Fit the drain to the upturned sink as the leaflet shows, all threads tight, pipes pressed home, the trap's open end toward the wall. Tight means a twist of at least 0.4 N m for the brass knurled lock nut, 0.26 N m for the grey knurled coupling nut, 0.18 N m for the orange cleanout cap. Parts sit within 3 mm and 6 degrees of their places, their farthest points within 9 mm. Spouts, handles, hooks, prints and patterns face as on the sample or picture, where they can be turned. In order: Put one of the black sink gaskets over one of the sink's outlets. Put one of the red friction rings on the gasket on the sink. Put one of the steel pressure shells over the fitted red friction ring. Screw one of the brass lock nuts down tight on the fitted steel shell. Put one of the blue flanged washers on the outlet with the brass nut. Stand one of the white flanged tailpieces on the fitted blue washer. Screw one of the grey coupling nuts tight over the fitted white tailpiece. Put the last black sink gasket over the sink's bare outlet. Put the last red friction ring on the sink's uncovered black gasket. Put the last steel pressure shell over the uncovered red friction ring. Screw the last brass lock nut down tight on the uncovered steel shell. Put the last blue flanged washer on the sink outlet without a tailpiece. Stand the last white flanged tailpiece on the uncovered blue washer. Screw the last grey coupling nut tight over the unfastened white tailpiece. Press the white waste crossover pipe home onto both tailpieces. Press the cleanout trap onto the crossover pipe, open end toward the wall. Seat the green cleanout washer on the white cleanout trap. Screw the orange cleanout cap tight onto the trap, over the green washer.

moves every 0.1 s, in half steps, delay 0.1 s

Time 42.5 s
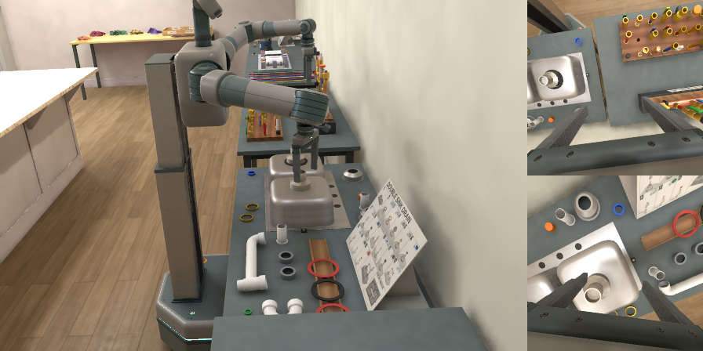C525 R538692665500600500441500419127e534598586 L554640837500600500499500600128e477580873

R503516383500548500500
R503516383500550500500
R503516383500550500500e410498425
R505516381499548499500
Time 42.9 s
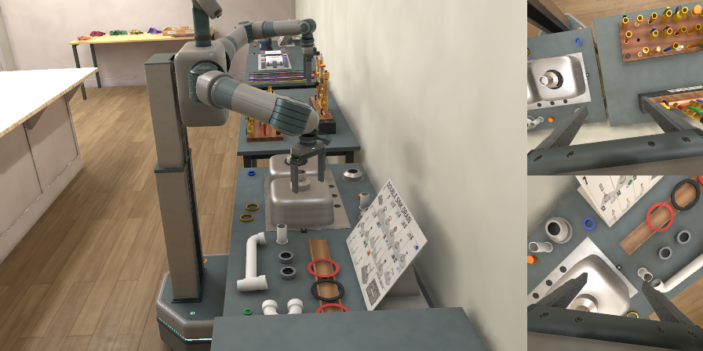C525 R539695646500600501421500439127e518599570 L554640837500600500499500600128e477580873

R505516387497546500500
R502512419499532501500
R500506456500518500500
hold
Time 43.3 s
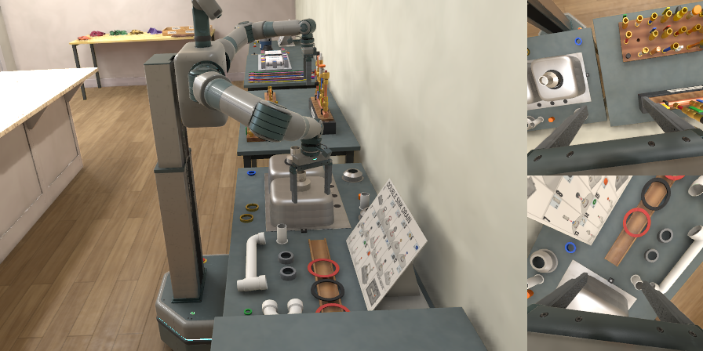C525 R540698629500600500409500459127e504599559 L554640837500600500499500600128e477580873

hold
hold
hold
hold
hold
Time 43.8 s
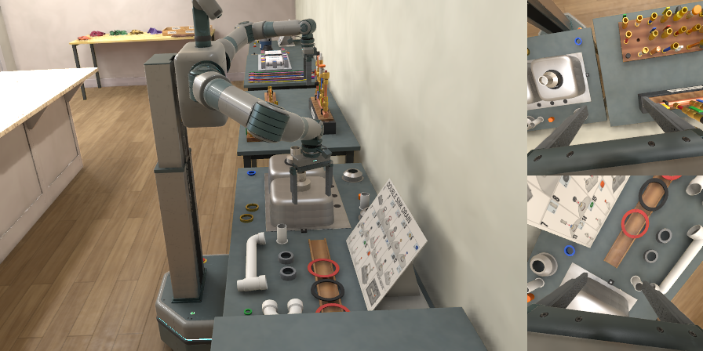C525 R540698628500600500408500460127e502599558 L554640837500600500499500600128e477580873

R499500501
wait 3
R497498500
hold
hold
R500506462500516500500
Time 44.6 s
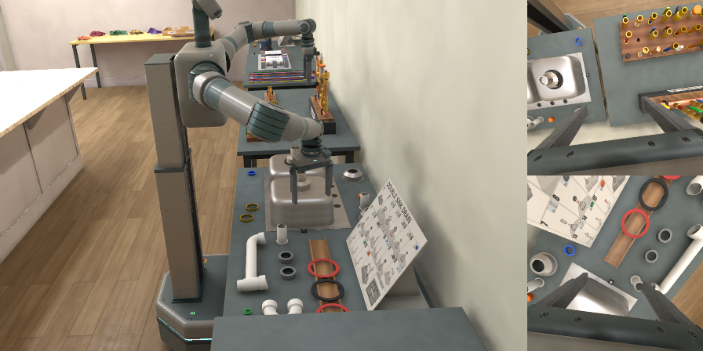C525 R540698629500600500408500460127e503599559 L554640837500600500499500600128e477580873

R502512425500532500500
R503518394500544500500
R503520383500548500500
R503522383500548500500e432496470
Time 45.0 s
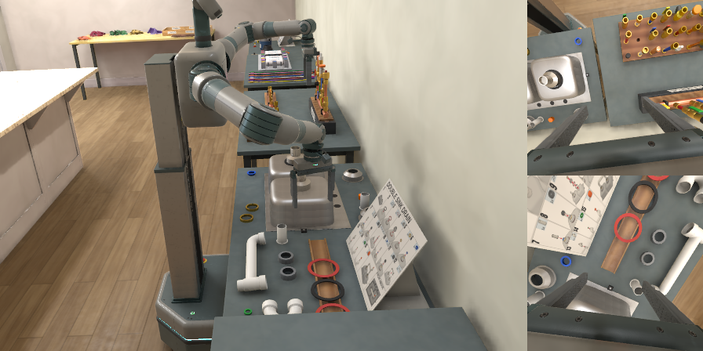C525 R540700620500600500404500473127e495600555 L554640838500600500499500600128e477580873

R505522384500548500500
R505522387499548499500
R505522387499550499500
R503522385499550499500
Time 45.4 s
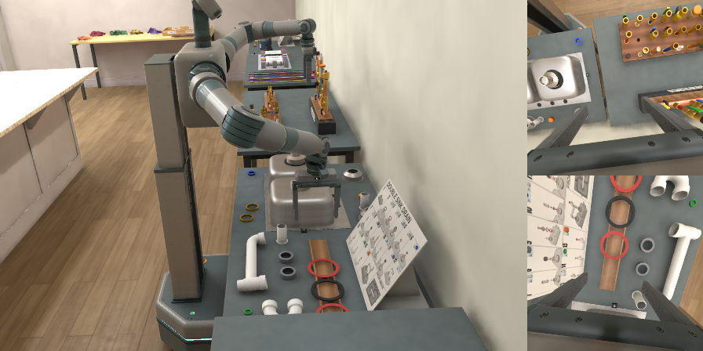C525 R541703601500600501400500500127e484599550 L554640837500600500499500600128e477580873

R503522385500550500500
R505522387499548499500
R505524390499548499500
R504526393497548500500
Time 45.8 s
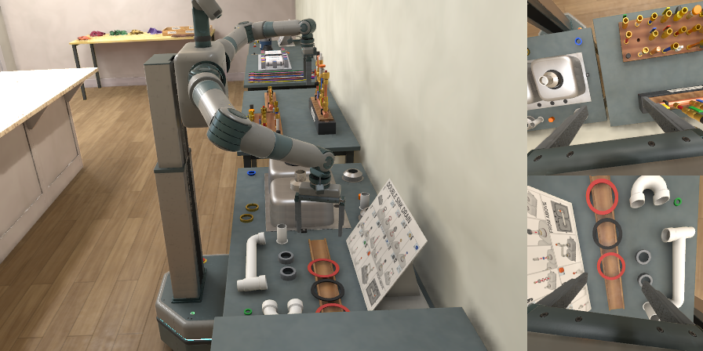C525 R542707582500600501404500529127e475600547 L554640837500600500499500600128e477580873

R504526393500548500500
R504526395500548500500e500502500
R504524395499548499500e503498500
R504526398499548499500
